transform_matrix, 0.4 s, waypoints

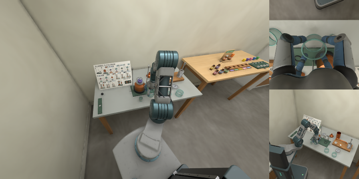R 440 -329 122, 0 0 -100, 89 46 0, 73, tips 0 -46 156, 46 0 157, 0 46 157, -46 0 157. Base. Camera 7 123 837, 57 -34 -75, -51 -86 0
matrix: -0.462 0.887 0.001 0.440 0.887 0.462 -0.001 -0.329 -0.002 0.001 -1.000 0.122; gripper: 0.073; thumb: 0.000 -0.046 0.156; index: 0.046 0.000 0.157; middle: 0.000 0.046 0.157; ring: -0.046 0.000 0.157
base: 0.000 0.000 0.000

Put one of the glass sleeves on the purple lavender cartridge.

matrix: -0.462 0.887 -0.002 0.489 0.887 0.462 0.002 -0.302 0.003 -0.001 -1.000 0.199; gripper: 0.057; thumb: 0.000 -0.029 0.152; index: 0.018 0.000 0.148; middle: 0.000 0.018 0.148; ring: -0.018 0.000 0.148
